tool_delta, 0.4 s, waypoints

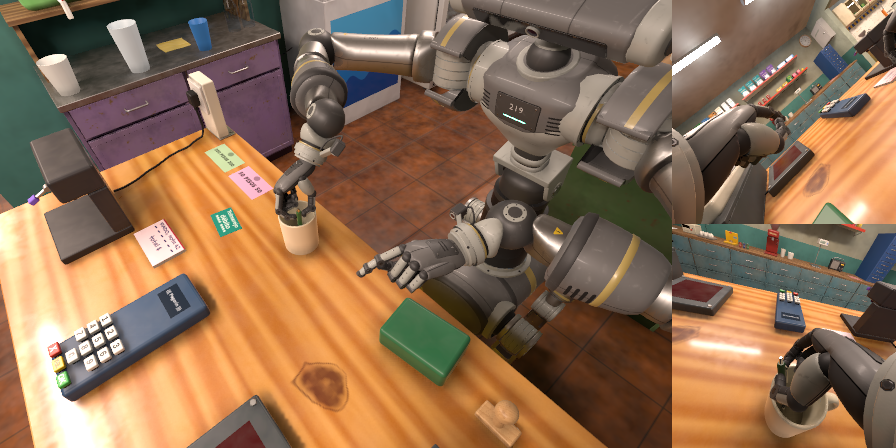R -103 533 525, 14 89 -43, -94 -1 -33, 3, tips 15 27 91, 16 48 92, 5 37 55, -8 35 49, -18 34 45. L 56 492 336, -61 77 -20, 72 64 25, 0, tips 27 -66 79, 25 -92 102, 4 -34 54, -8 -32 50, -18 -32 46. Camera 1545, -4 72 69, 100 5 0

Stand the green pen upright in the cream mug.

R500500500500500500509t499494500i499508500m500500502r500500502l500500501 L500500500t500500500i500500500m500500500r500500500l500500500
